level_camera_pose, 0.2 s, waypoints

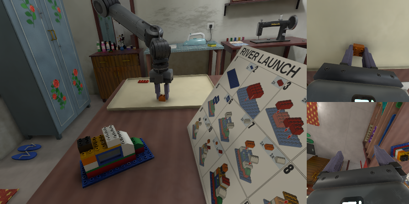R -483 139 383, 0 100 0, 94 0 35, 94. L 15 326 707, 0 100 0, 95 0 -32, 30. Base. Camera 351, -4 45 89, 100 9 0
R379535346500600500594500535094 L504582427500600500595500468030 B500500500

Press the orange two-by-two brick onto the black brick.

L504580427500600500595500468019
